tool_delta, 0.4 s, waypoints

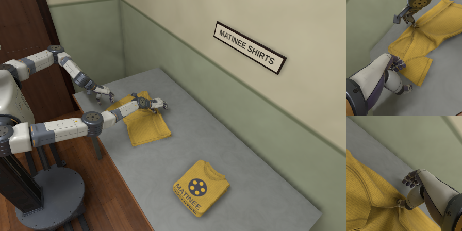R -13 993 1038, 28 94 22, 74 -35 57, 52, tips 15 13 124, 21 81 125, 3 81 125, -13 82 122, -28 84 110. L -359 943 1019, 0 100 0, -90 0 -45, 57, tips 15 -10 124, 21 -83 126, 4 -83 125, -13 -83 122, -28 -86 109. Base. Camera 1026, 6 71 70, 100 -8 0

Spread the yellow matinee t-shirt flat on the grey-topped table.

R497512457504498505503t500498500i500501500m501501500r500501500l500501500 L500500500500500500501t500500500i500500500m500500500r500500500l500500500 B500500500
